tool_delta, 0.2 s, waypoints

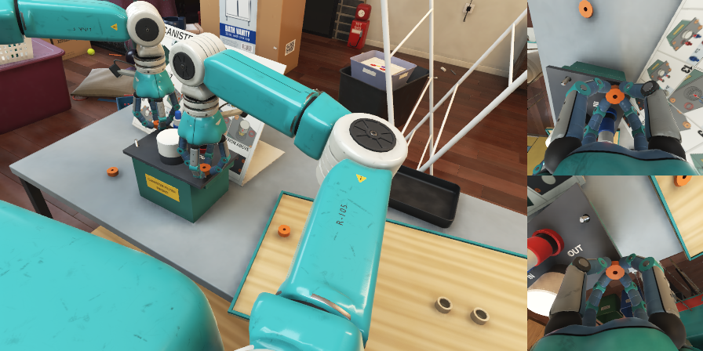R -89 423 531, -1 100 0, -24 0 -97, 21, tips 0 -17 123, 17 0 122, 0 17 122, -17 0 122. L -212 422 686, -1 100 0, -47 0 88, 20, tips 0 17 122, 17 0 122, 0 -17 122, -16 0 122. Base. Camera 566, 4 63 77, 100 -6 0

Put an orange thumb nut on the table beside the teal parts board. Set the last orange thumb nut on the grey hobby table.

R500500500500500500485t500505498i494499498m500494498r506499498 L501500500500500500485t500496499i494501498m499508497r509501496 B500500500
